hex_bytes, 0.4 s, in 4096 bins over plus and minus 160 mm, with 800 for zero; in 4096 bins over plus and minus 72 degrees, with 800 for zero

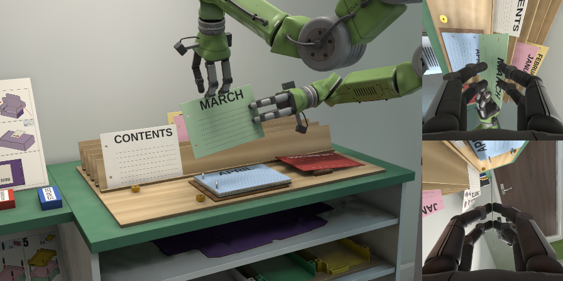R 103 266 1274, -89 14 -43, 39 -25 -89, 0, tips 18 -5 145, 18 5 146, -18 5 146, -18 -5 146. L -5 191 1203, -3 94 34, -45 -32 84, 17, tips 18 16 146, 18 -17 146, -18 -16 146, -18 17 146. Base. Camera 1257, -1 25 97, 100 3 0

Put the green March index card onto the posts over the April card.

8118047F87FE7FEC60FFF80080080080080080080080080080080080080B8027FA7F27F7800DBE800800800800800800800800800800800800800800800
